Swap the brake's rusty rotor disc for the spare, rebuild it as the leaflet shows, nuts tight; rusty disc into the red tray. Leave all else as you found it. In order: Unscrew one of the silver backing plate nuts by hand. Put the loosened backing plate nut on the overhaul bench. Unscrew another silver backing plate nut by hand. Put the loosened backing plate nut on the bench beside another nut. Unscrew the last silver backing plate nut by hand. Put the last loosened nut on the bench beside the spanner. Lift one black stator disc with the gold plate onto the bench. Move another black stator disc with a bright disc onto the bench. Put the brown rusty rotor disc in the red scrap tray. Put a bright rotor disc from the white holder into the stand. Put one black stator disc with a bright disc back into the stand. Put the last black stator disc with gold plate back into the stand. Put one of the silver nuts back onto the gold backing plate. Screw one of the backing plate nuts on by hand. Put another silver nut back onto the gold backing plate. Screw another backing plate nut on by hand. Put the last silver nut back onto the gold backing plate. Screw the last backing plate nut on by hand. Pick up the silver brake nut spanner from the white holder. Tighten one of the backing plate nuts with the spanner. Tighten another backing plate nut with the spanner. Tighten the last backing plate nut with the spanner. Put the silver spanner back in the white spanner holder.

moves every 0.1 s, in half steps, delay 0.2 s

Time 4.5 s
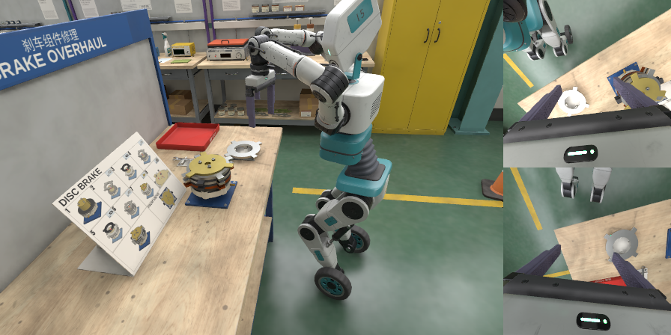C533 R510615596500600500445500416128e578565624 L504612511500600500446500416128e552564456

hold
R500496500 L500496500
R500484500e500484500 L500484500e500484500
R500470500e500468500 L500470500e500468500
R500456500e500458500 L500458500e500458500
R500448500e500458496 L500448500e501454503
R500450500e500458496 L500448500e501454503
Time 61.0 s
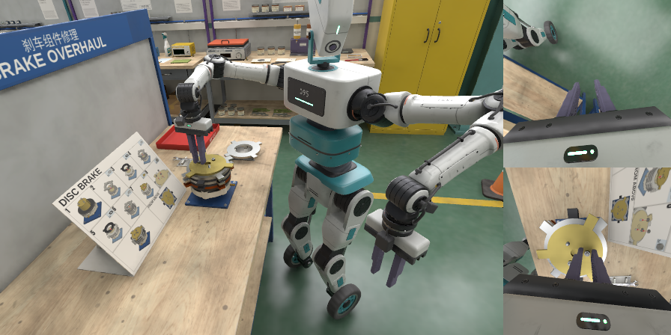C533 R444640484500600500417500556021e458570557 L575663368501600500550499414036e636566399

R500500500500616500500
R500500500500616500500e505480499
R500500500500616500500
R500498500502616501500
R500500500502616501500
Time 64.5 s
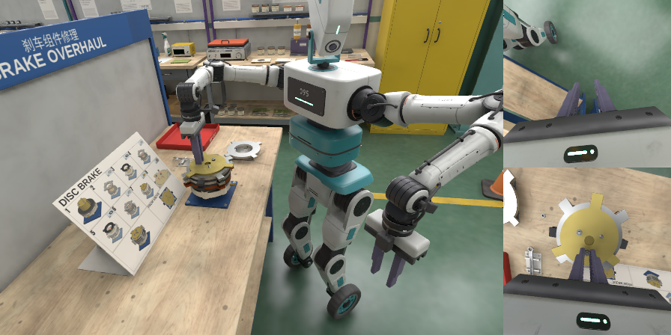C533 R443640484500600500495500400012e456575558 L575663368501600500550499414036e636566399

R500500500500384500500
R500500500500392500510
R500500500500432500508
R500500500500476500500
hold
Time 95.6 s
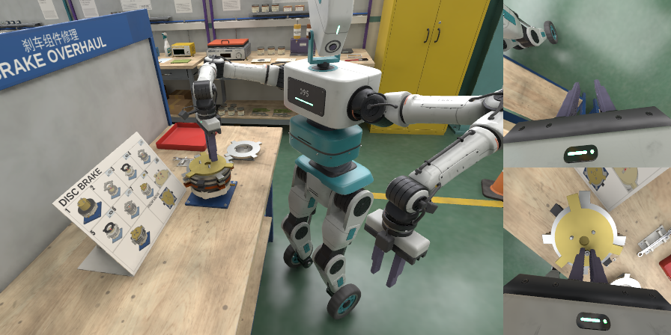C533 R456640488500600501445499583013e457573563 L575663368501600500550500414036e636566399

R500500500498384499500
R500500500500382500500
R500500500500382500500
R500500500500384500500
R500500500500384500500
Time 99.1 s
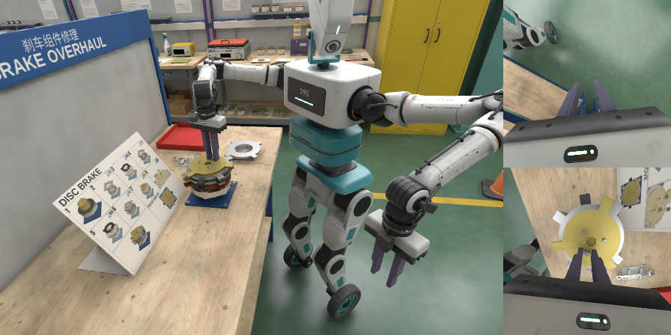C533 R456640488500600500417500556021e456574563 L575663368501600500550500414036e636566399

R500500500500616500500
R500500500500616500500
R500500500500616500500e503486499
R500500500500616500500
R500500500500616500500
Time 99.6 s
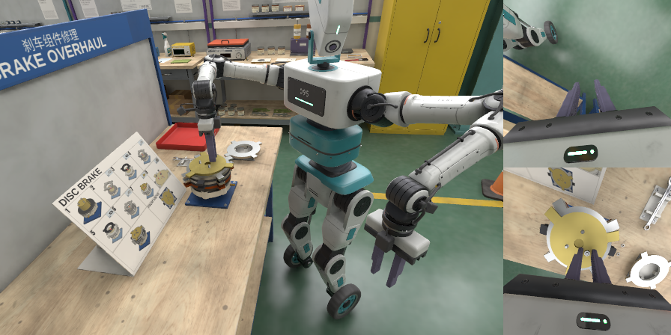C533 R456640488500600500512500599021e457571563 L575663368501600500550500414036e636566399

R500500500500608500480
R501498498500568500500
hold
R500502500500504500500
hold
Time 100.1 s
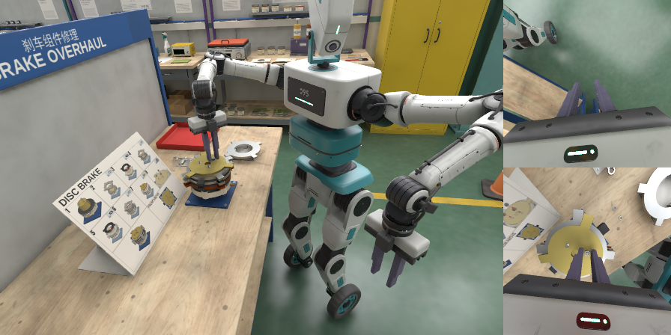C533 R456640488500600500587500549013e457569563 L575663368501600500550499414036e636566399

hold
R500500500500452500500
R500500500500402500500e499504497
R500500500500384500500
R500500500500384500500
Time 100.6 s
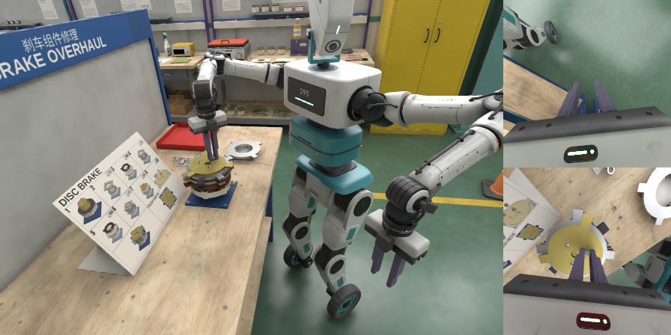C533 R456640488500600500581500559013e457569563 L575663368501600500550500414036e636566399

R500500500500384500500
R500500500500384500500
R500500500500384500500
R498500499500384500500
R498500499500384500500e499504502
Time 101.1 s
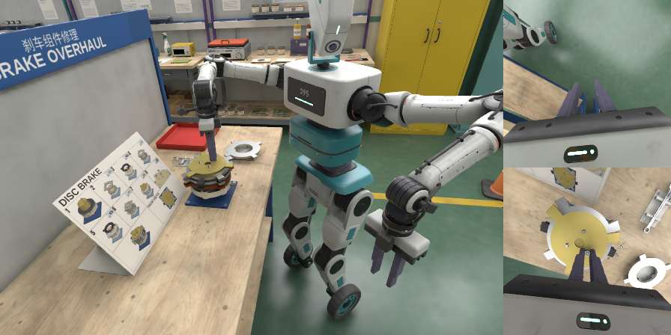C533 R456639488500600500485500599013e457572563 L575663368501600500550500414036e636566399

R498500499498384499500
R498500499498384499500
R498500499500384500500
R500500500500384500500
R501500498500384500500
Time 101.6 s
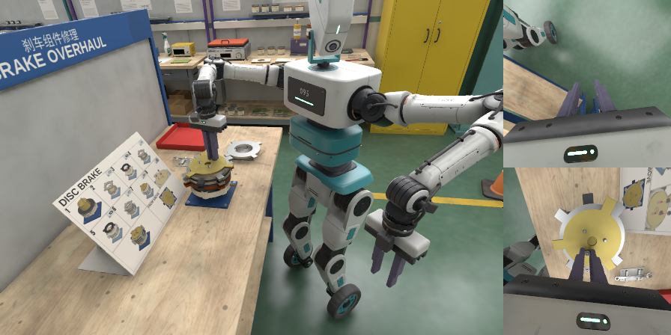C533 R456639488500600500403500522013e456575563 L575663368501600500550499414036e636566399

R501500498500382500500e500502500
R501500498498382499500
R501500498498384499500
R501500498500384500500
R501500498500384500500
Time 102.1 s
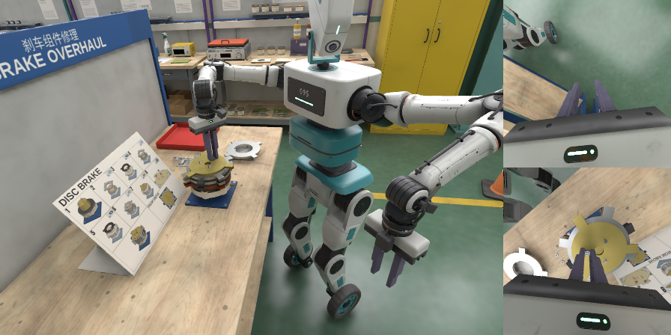C533 R456639488500600500435500424013e456577563 L575663368501600500550500414036e636566399

R501500498500384500500
R501500498500384500500e500500500
R500500500500384500500
R502500501500384500500
R502500501500390500510
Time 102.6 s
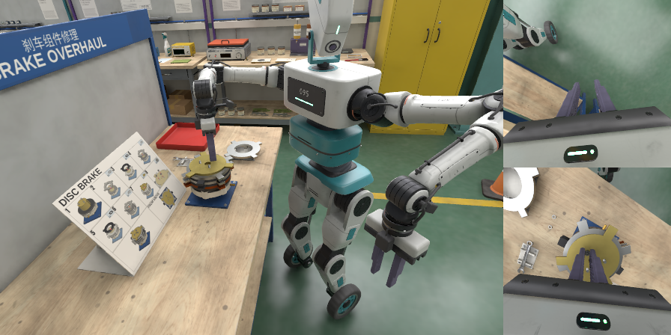C533 R456639488500600500527500404012e456578563 L575663368501600500550499414036e636566399

R502500501501432498508
R500502500501476498500
hold
R500500500500508500500
R500500500500548500500
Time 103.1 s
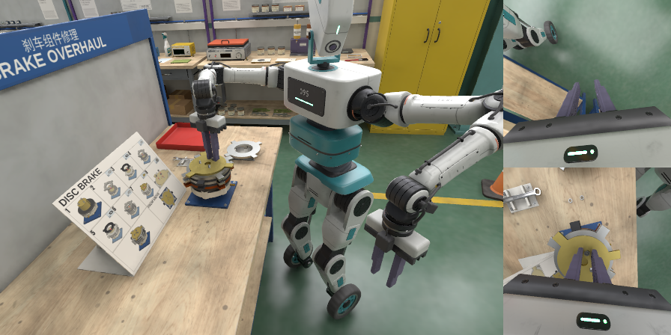C533 R456639488500600500585500448023e456580563 L575663368501600500550499414036e636566399

R500500500500592500500
R500500500500614500500
R500498500500616500500e502484501
R500498500500616500500
R500500500500616500500
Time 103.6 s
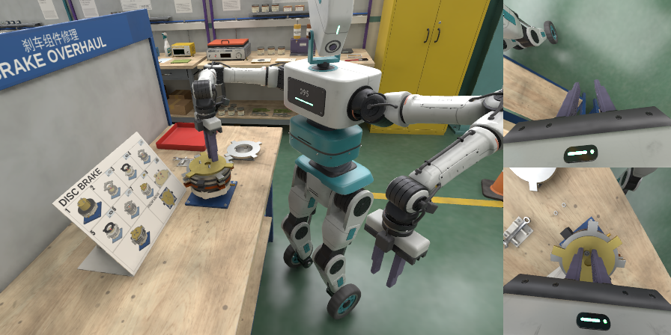C533 R456640488500600500543500410021e456579563 L575663368501600500550499414036e636566399

R499502502500616500500
R499500502500616500500
R500500500500616500500
R500500500500618500500
R500500500500618500500
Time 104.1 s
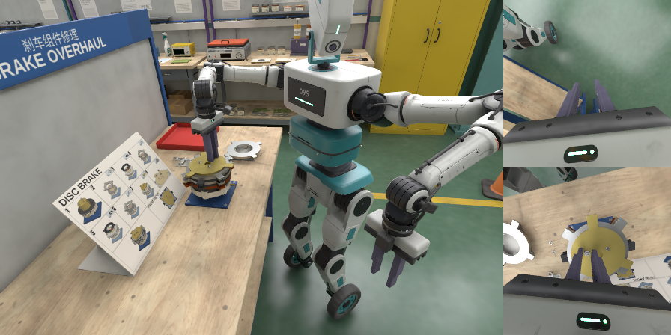C533 R456639488500600500432500427021e456576563 L575663368501600500550499414036e636566399

R500500500500616500500e502488501
R501500498500616500500
R501500498500616500500
R500500500500616500500
R499500502500616500500
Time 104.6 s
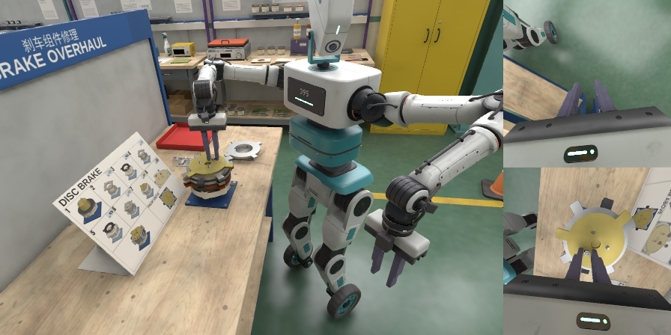C533 R456639488500600500401500516021e456574563 L575663368501600500550499414036e636566399

R500500500500616500500e503482502
R500500500500616500500
R500498500500616500500
R500500500500616500500
R500500500500616500500
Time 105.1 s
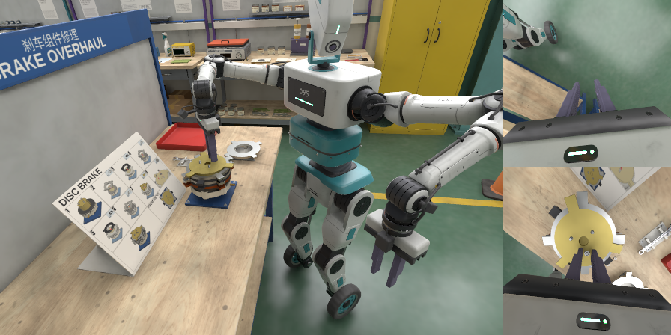C533 R456639488500600500469500595021e457571563 L575663368501600500550500414036e636566399

R500500500500616500500
R502500501500616500500
R502500501500608500480
R500500500500568500500
R498500499501526498500
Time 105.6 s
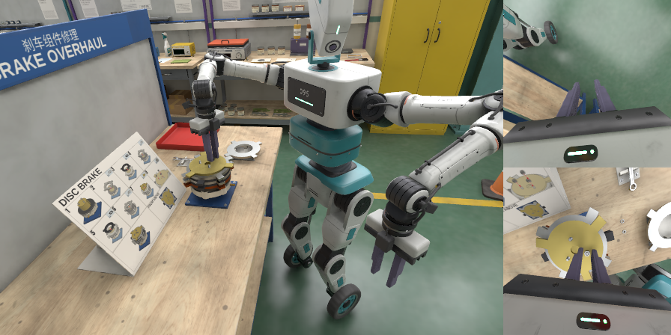C533 R456639488500600500569500572021e457569563 L575663368501600500550500414036e636566399

hold
hold
hold
R500500500499492502500
R500500500499452502500
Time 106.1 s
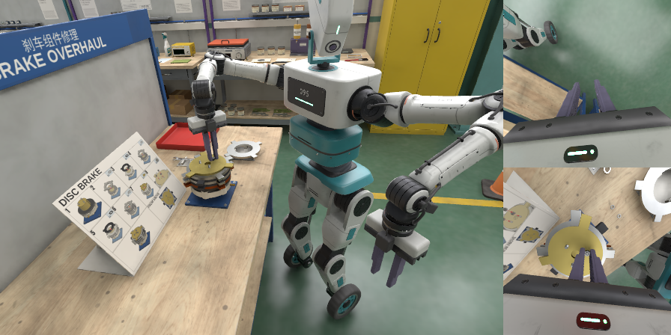C533 R456639488501600500588499547013e457569563 L575663368501600500550499414036e636566399

R500500500500408500500e499502497
R500500500500390500500
R500500500500386500500
R500500500500384500500
R500500500500386500500
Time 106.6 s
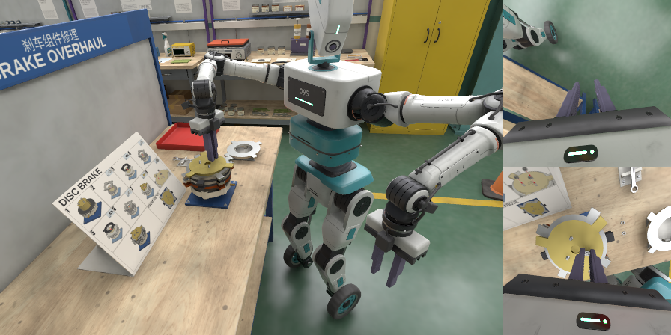C533 R456639488500600500549500587013e457570563 L575663368501600500550499414036e636566399

R500500500500386500500
R500500500500386500500
R500500500500386500500e499504502
R500500500500384500500
R500500500500384500500
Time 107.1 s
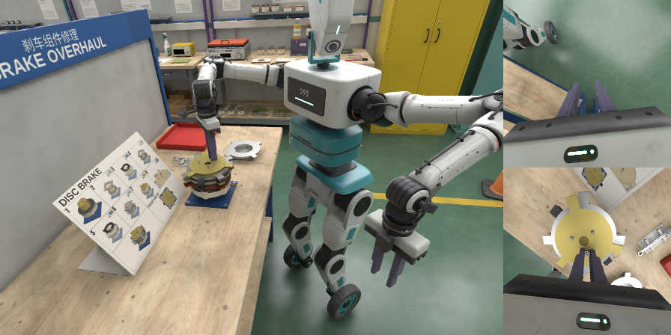C533 R456639488500600500447500585013e456573563 L575663368501600500550500414036e636566399

R500500500500386500500
R500500500500386500500
R500500500500386500500
R500500500500386500500
R500500500500386500500e500502500
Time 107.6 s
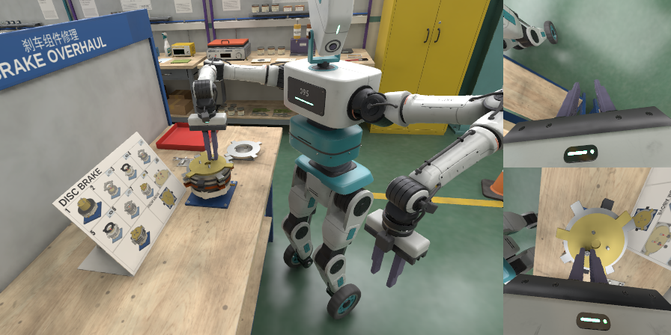C533 R456639488499600500400499494013e456575563 L575663368501600500550500414036e636566399

R500500500500384500500
R500500500500384500500
R500500500500386500500
R500500500500386500500
R500500500500386500500
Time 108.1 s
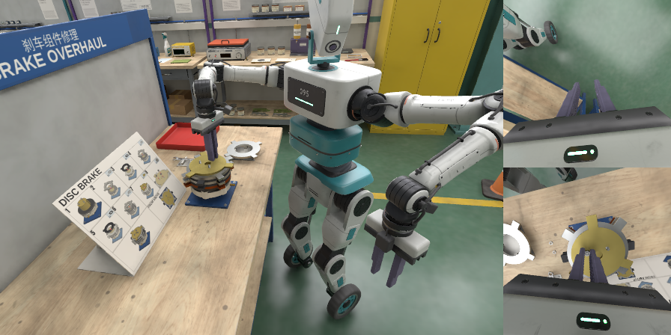C533 R456639488499600500458500409013e456577563 L575663368501600500550500414036e636566399

R500500500500394500500e500500500
R500500500500432500500
hold
hold
hold
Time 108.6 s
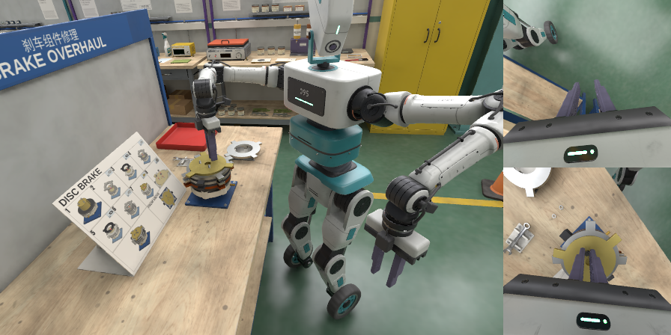C533 R456639488500600499548499412013e456578563 L575663368501600500550499414036e636566399

R499490502 L485498510500508500500
R498480503500504500500 L464494523500518500500
R496478511500514500500 L437490540500532500500
R494484522501524498500 L416488553500542500500
R491490532500536500500 L402486561500548500500
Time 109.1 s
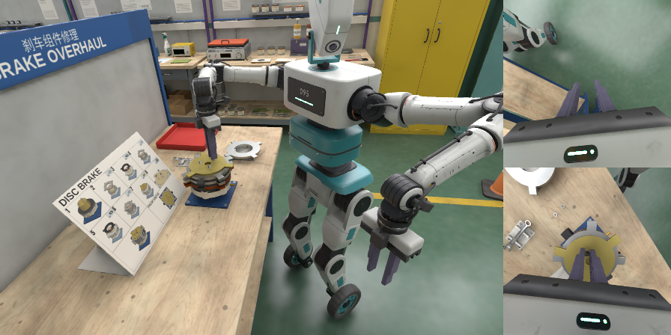C533 R456637488500600499548499412013e456577563 L571662371501600500545500411036e636568398

R490496538500546500500 L396484564502552501500
R487500550500558500500 L396484564502552501500
R485500561501570498500 L395484566500552500500e379620478
R482500566501576498500 L394484568500554500500e375560481
R481502568503578499500 L392482567500554500500e376516483
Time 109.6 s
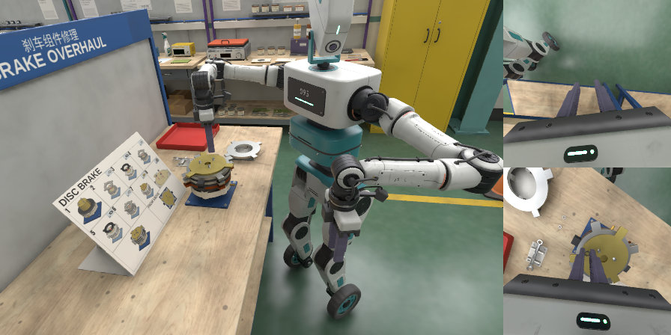C533 R453635497500600499512499401013e456577573 L546658387500600500501500400036e620601388

R484504567503578499500 L394484568500552500500e381486486
R484506567500578500500 L395484566499552502500e384470493
R484516563500580500500 L395484566501552503500e389458500
R486526556500580500500 L394482568502554501500e387456511
R488546544502574501500 L395482566502552501500e386464524
